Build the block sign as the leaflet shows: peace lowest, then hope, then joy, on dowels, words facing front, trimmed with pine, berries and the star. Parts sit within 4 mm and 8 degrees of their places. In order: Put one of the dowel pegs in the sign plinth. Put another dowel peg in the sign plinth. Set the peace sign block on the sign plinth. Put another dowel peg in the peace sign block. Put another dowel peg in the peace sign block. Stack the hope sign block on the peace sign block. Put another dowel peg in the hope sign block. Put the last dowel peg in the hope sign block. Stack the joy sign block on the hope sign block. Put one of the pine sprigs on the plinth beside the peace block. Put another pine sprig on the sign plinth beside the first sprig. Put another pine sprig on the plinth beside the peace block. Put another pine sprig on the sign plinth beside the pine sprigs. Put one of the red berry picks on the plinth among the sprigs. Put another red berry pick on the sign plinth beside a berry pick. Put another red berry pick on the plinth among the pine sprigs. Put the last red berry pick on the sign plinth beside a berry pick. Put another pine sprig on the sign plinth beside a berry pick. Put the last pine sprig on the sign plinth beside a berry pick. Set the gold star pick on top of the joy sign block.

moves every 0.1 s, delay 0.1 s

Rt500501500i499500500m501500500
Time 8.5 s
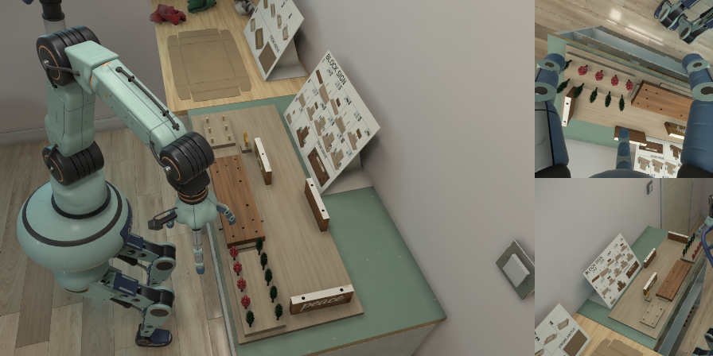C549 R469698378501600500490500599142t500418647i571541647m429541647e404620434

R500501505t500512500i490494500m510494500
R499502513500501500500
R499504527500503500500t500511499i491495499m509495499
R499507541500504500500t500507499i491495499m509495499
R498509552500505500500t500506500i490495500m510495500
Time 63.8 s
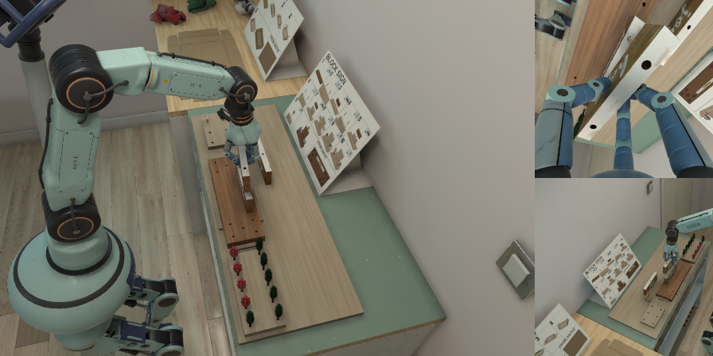C549 R491712454507600502596492526010t500473647i505504646m494503645e415620414

hold
hold
R501503500501497501500
R501506501501494502500
R500507501501493502500
R500506501501494502500
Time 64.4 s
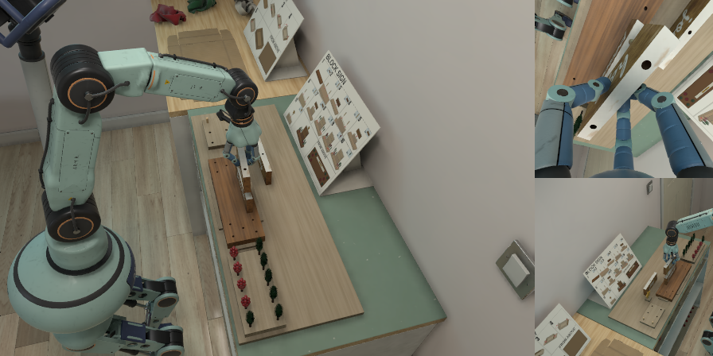C549 R491713454506600503595493530010t500473647i505504646m494503645e416620414

hold
R500501500
hold
hold
R500501500500499500500
R500502500
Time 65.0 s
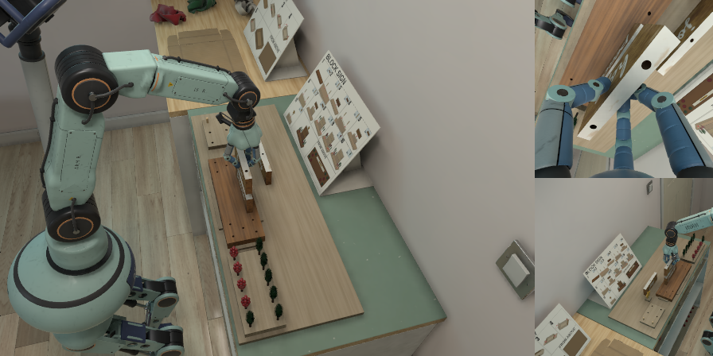C549 R491715455504600505593495535010t500473647i505504646m494503645e417621414

R500502500
R500503500
R500504500
R500505500
R500504500
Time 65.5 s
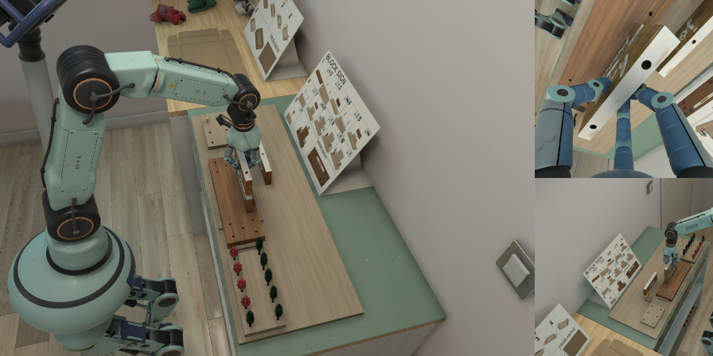C549 R491717455504600505593495536010t500473647i505504646m494503645e418621415

hold
hold
hold
R500503500
R500507500
R500509500
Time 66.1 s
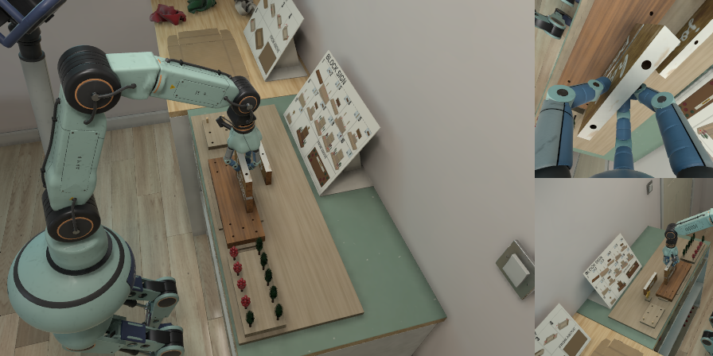C549 R491719455504600505593495536010t500473647i505504646m494503645e418621415

R501507500t500512495i487492491m512493492
Rt500504499i495497498m504498498
R500500500t500499500i501500500m499501500
Rt500497500i503502500m497502500
R500500500t500495500i504502500m496502500
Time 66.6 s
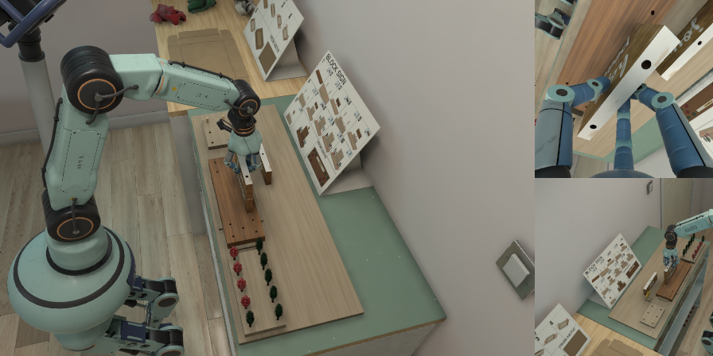C549 R491721455504600505593495536014t500472647i506505647m493504646e419622416

Rt500484499i522512499m479512500
Ri522511500m480512501
Rt500494500
Rt500504500m492505500
R500498500t500508500i491494500m508495500
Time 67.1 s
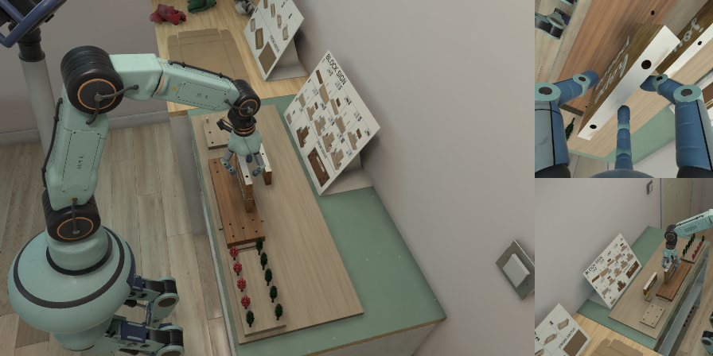C549 R491721455504600505593495536054t500458647i527516647m473515647e419622416

R500491500t500512500i490494500m510494500
R499483500t500512500i489494500m510494500
R499476502t500512500i495497500
R498475509499499500500t500509500i499500500m501499500
R494480523499497500500t500508497i489494495m512494495
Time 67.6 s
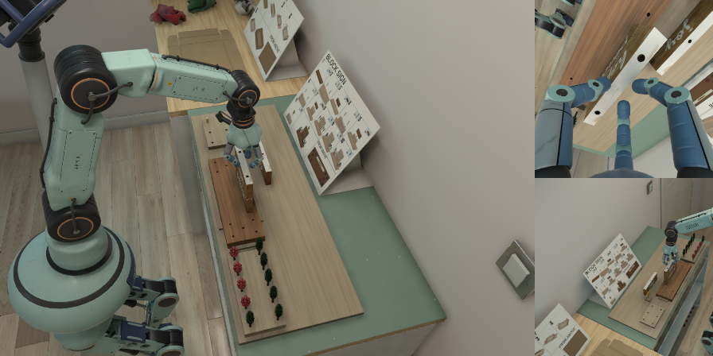C549 R491713455504600505593495536028t500475647i517510647m482510647e417620414

R490487538499494500500t500516493i477487487m523487487
R487497548499490501500t500501500i499499500m501500500
R486506553500486501500t500506498i495497497m505497497
R486512554500484500500t500495504i510507505m490508505
R486516552499482500500
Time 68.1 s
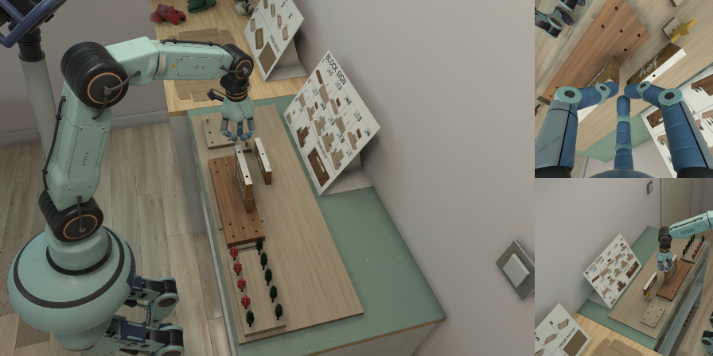C549 R484710478503600503585496552006t500485644i508504642m492504642e419622421

R486518550499481500500t500496503
R486520550500481501500m496502502
R486520549500481501500
R486521549500481500500
R486521549500481500500
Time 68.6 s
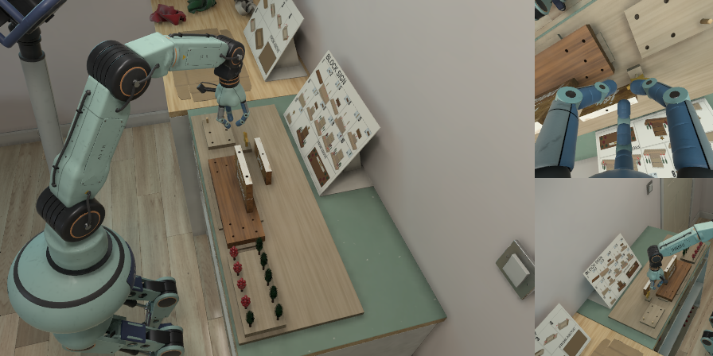C549 R476720505501600501562498578021t500481647i516509646m484510647e425631437

R485521549500481501500
R486521549500482501500
R486522549500483500500
R487525547501486500500
R488528542501490500500
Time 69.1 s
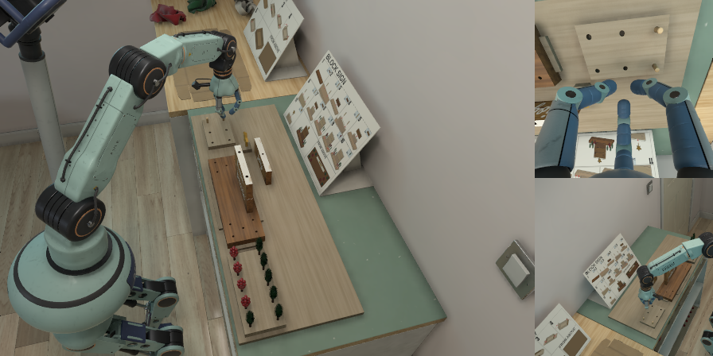C549 R469730529500600500535500594022t500481647i516509646m484510647e428645457

R492530529501495500500
R496528516
R498522507
R499515502
R500508500
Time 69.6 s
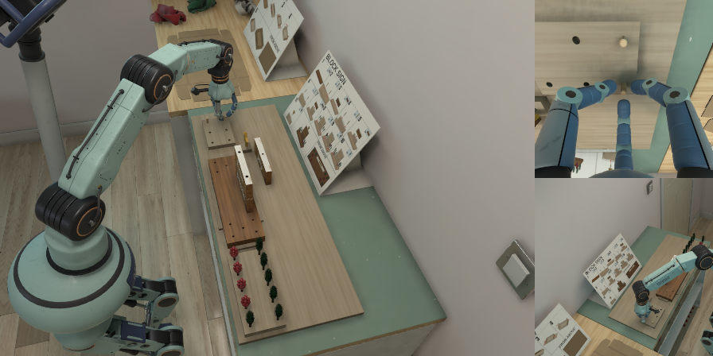C549 R465745543500600500526500597022t500481647i516509646m484510647e428658468

R501502499
hold
hold
Rt500506500i496498500m504497500
hold
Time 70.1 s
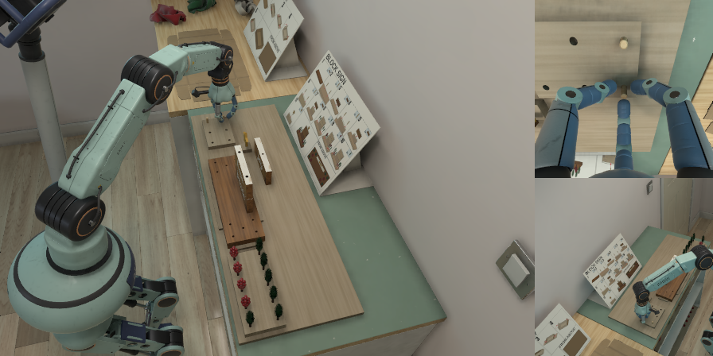C549 R465747543500600501526499597022t500481647i516509646m484509647e428658468

Rt500506500m504497500
Rt500505500i496498500m505498500
Ri496498500m504498500
Rt500502499i498499499m502499499
Rt500508496i491495495m509495495
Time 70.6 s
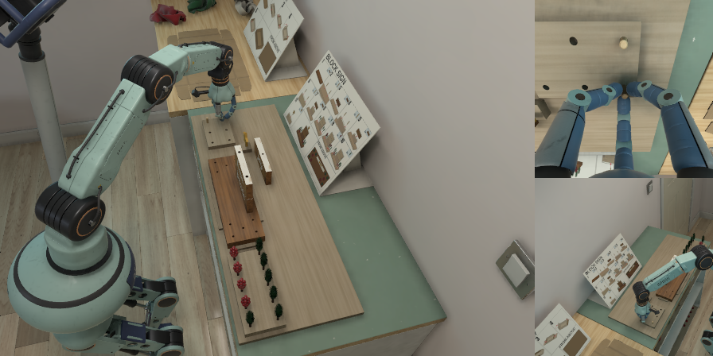C549 R465746543500600501526499596007t500490647i511506647m490506647e428658468

Rt500510495i488493493m512493493
R500498500t500511495i487493493m514492492
R500491500t500512494i485492491m516491490
R500484500t500511494i486492492m515492491
R500478499t500509495i488493493m513493492
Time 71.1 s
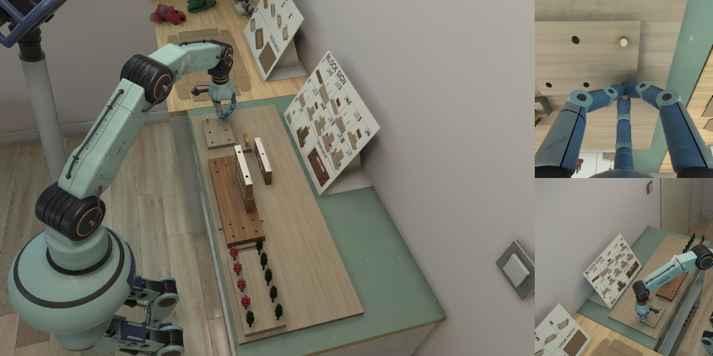C549 R465744543500600501526499596002t500492646i509505645m492505646e428657468

R501475494t500508496i489494494m511494494
R505470480t500507496i490495494m510494494
R510466465i491495495
R513465453t500506497i492496495m509495495
R514467447
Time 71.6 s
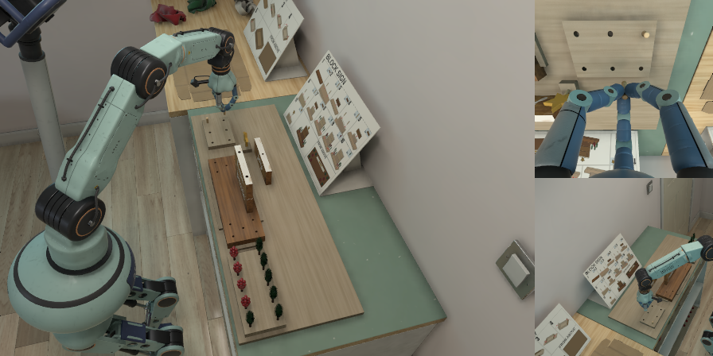C549 R468728532501600501526498597003t500492646i509505646m491505646e427647460

R515468444
R516469443
R515470443i491495495
R514470442t500507496
R514472441
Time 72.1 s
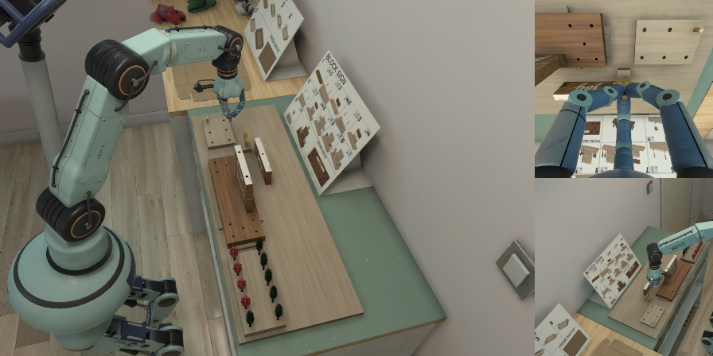C549 R476711502501600502526498597003t500492646i509505645m491505646e424630437

R514475440
R513479442i490495495m511494494
R513485446t500508496i489495494m511494493
R511497455
R508507468
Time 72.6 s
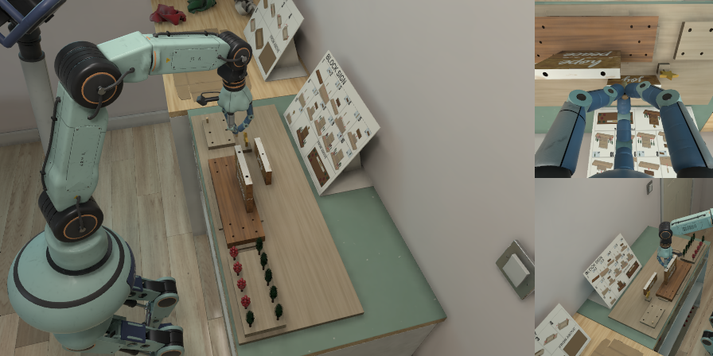C549 R483701472501600502526498597003t500492646i509505645m492505646e417621419

R504514484
R502514495m511494494
R501508500
R500503500
hold
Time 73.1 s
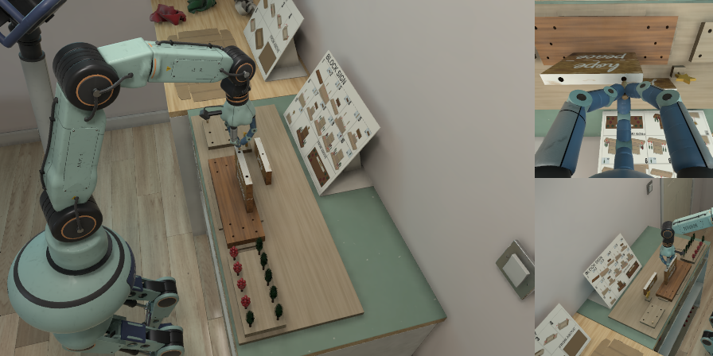C549 R485706466501600501526499597003t500492646i509505645m491505646e416621417

hold
R500502500
R500504499
R500505499t500507497i490495495m510495494
R500505500
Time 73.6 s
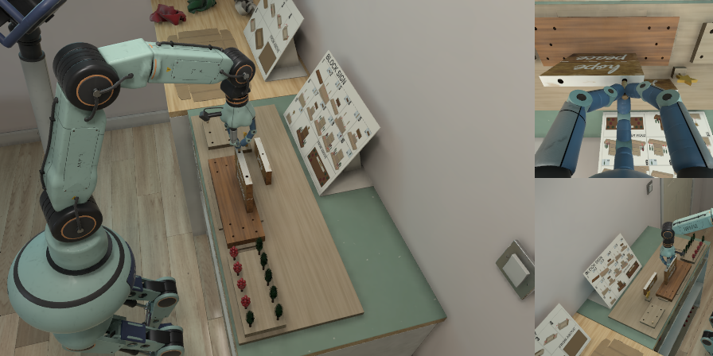C549 R485707465501600501526499597003t500492646i509505645m491505646e416621417

R500506500
R500506500t500506497i491496495m509495495
Rt500505497i493496496m508496496
Ri494497496m507497496
Rt500504498i494497497m506497497
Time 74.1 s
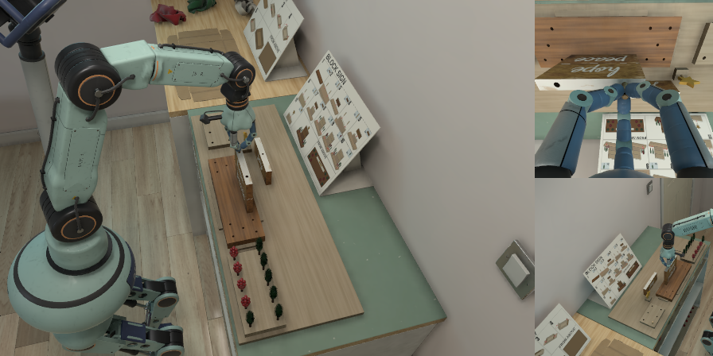C549 R485709465501600501526499597003t500492646i509505646m491505646e417621417

hold
R500501500t500506497i491496495m509495495
R500505500
R500508500
R500508500i492496496
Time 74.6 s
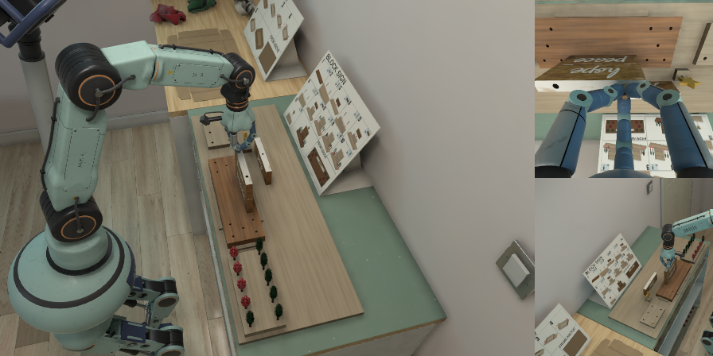C549 R485711465501600501526499597003t500492646i509505645m491505646e417621418

R500507500t500504498i494497497m506497497
Rt500501499i498499499m502499499
R500500500t500499500i501501500m499501500
Rt500497500i503502500m497502500
Rt500495500i504503500m496503500
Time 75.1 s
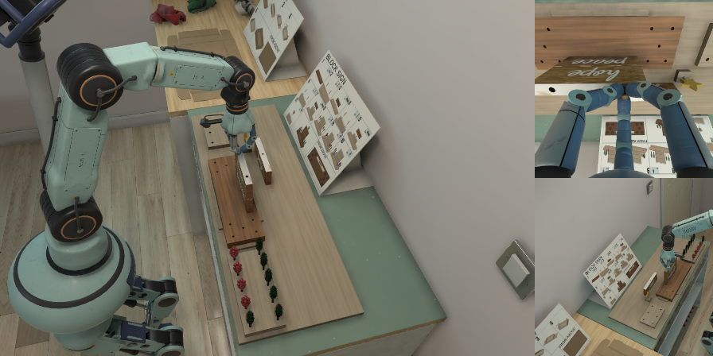C549 R485713465501600501526499597006t500491646i510506646m490506646e418621418

Rt500489500i509505500m491505500
Ri506503500m493503500
Ri504502501
R500498500t500500501i500500501m500500501
R500492500
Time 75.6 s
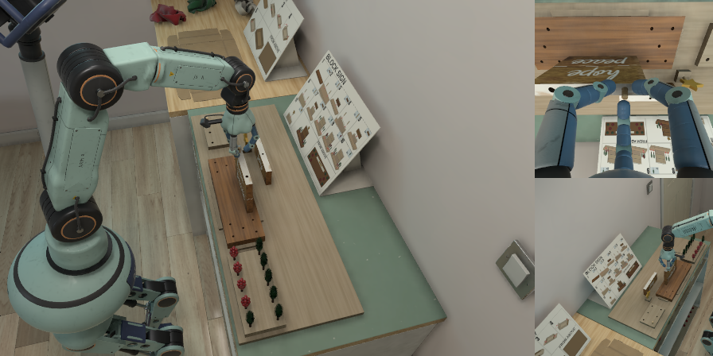C549 R485713465501600501526499597025t500480646i517510646m482510646e418621418

R499485501t500501500m501500500
R496480508
R493480519
R487491535
R482504548
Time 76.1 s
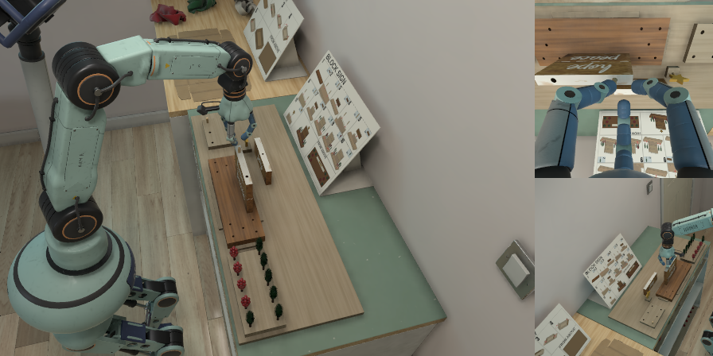C549 R483704471501600501526499597023t500481646i517510647m483510646e416621418

R480515554
R479523555
R479527553
R478528552
R476528552
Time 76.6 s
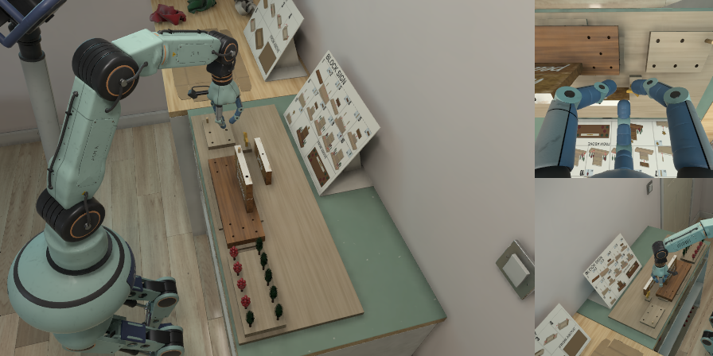C549 R471714499500600500526500596023t500481646i517510647m483510646e420626431

R475528552
R474528552
R474529551
R475531548
R478533543
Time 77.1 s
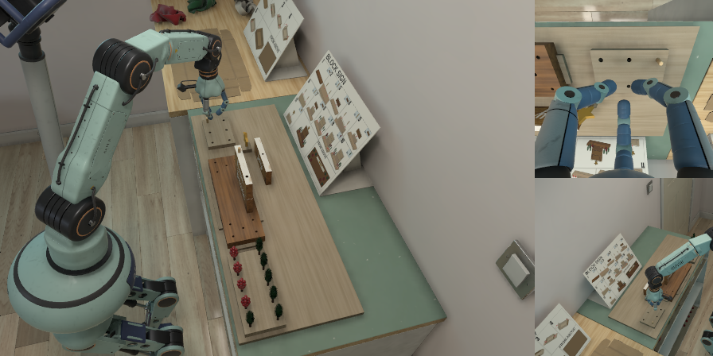C549 R457729527500600500526500596023t500481646i517510647m483510646e422637451

R483534531
R490532519
R496525509
R499518503
R500510500
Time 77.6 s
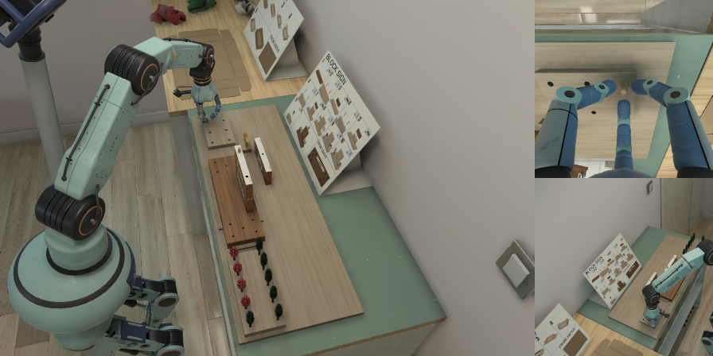C549 R451745539500600500526500597023t500481646i517510647m483510646e422648464

hold
hold
hold
Rt500504500i496498500m504498500
hold
Rt500504500i496497500m504498500
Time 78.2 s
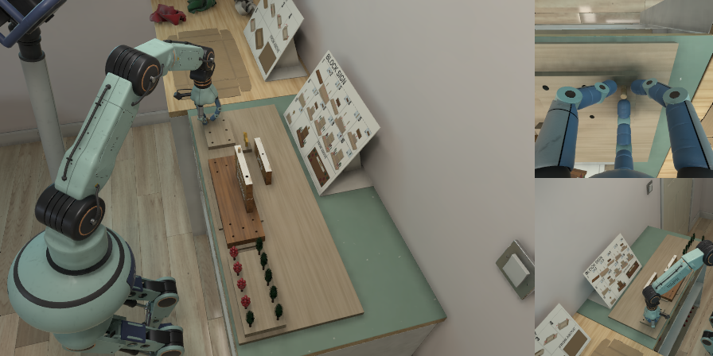C549 R451747539500600501526499596019t500482646i515509647m485509646e422649465

Rt500505500i496497500m504497500
Ri496497500m504497500
Rt500504500i496498500m504497500
Rt500506497i491495495m508495495
Rt500501500i498499500m501500500
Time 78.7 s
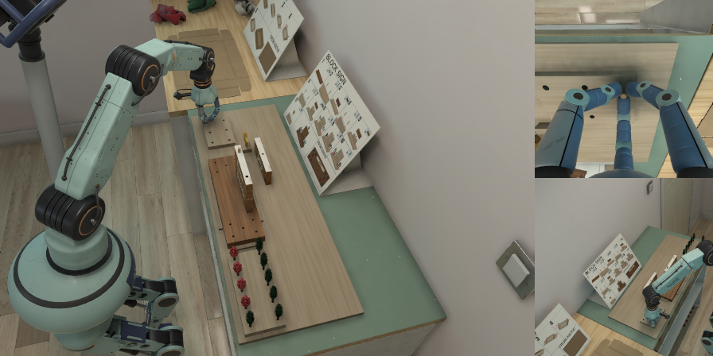C549 R451747539500600501526499596007t500489646i510505647m490505647e422649465

R500496500t500505497i493496496m507496496
R500489500t500510495i487493492m513493492
R500482500t500514492i482490487m519490487
R501478499t500513493i483490489m517490489
R504474491i483490489
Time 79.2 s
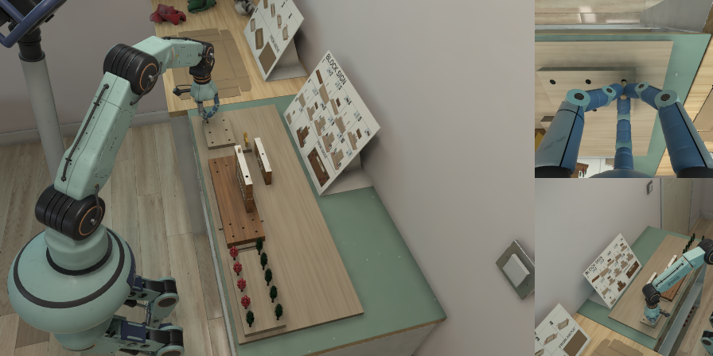C549 R451741539500600501526499596002t500491645i508504645m492505645e422647464

R509471478t500513493i482490488m518490488
R515470464
R520471454m517490489
R522473448i483491489
R523475446
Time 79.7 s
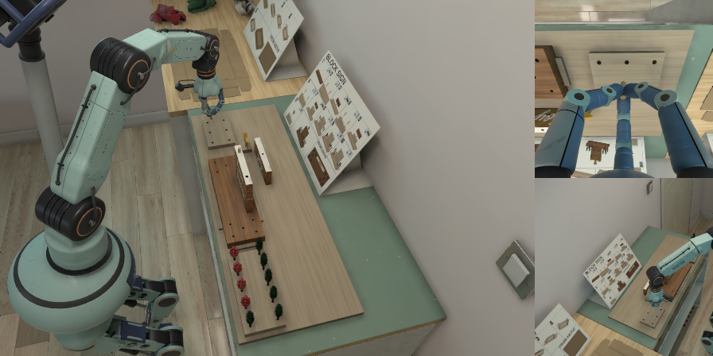C549 R458726522500600502526498596002t500491645i508504646m492504645e421636450

R523476444
R523477444t500512493i484491489m516491489
R522477444
R521476443t500511494i485491490m515491490
R519476443
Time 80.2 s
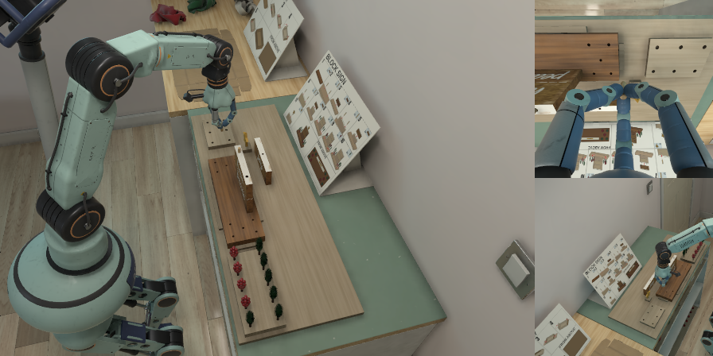C549 R470713492500600502526498596002t500491645i508504646m492504645e418625429

R518475444t500512494m516491490
R520477444
R523480443
R526485443
R527489445t500511494i485492491m514491491
